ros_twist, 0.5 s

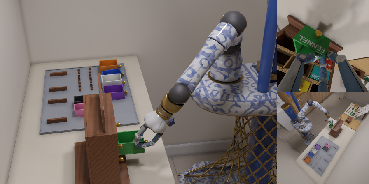R 511 410 920, 59 -2 -81, -2 100 -4, 0, tips 0 -10 146, 5 4 146, -5 4 146. Base. Camera 634 1663 1871, -9 -86 -50, -99 12 -3

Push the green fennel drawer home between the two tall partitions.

twist: {linear: {x: 0.025, y: 0.000, z: 0.000}, angular: {x: -0.01, y: -0.01, z: 0.00}}
gripper: {position: 0.021}
thumb: {thumb_x: 0.000, thumb_y: 0.000, thumb_z: 0.000}
index: {index_x: 0.000, index_y: 0.000, index_z: 0.000}
middle: {middle_x: 0.000, middle_y: 0.000, middle_z: 0.000}
cmd_vel: {linear: {x: 0.000, y: 0.000}, angular: {z: 0.000}}
